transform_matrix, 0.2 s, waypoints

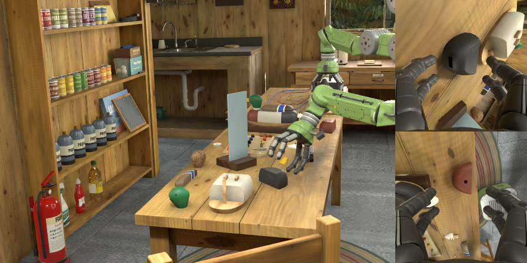R 320 -607 969, 0 0 -100, -97 26 0, 79, tips 19 -48 147, 18 48 147, -18 47 147, -18 -48 147. L 508 94 865, 51 43 -75, 58 48 66, 79, tips 19 48 147, 18 -47 146, -18 -48 147, -18 47 147. Base. Camera 508 1769 1375, 16 -96 -23, -99 -16 -4
right matrix: -0.261 -0.965 0.001 0.320 -0.965 0.261 0.000 -0.607 -0.001 -0.001 -1.000 0.969; gripper: 0.079; thumb: 0.019 -0.048 0.147; index: 0.018 0.048 0.147; middle: -0.018 0.047 0.147; ring: -0.018 -0.048 0.147
left matrix: -0.643 0.576 0.506 0.508 0.766 0.480 0.428 0.094 0.004 0.662 -0.749 0.865; gripper: 0.079; thumb: 0.019 0.048 0.147; index: 0.018 -0.047 0.146; middle: -0.018 -0.048 0.147; ring: -0.018 0.047 0.147
base: 0.000 0.000 0.000

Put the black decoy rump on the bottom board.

right matrix: -0.265 -0.964 -0.003 0.320 -0.964 0.265 -0.002 -0.608 0.003 0.002 -1.000 0.969; gripper: 0.080; middle: -0.018 0.048 0.147
left matrix: -0.637 0.717 0.283 0.521 0.771 0.592 0.235 0.106 0.001 0.368 -0.930 0.870; gripper: 0.080; index: 0.018 -0.048 0.146; ring: -0.018 0.048 0.147
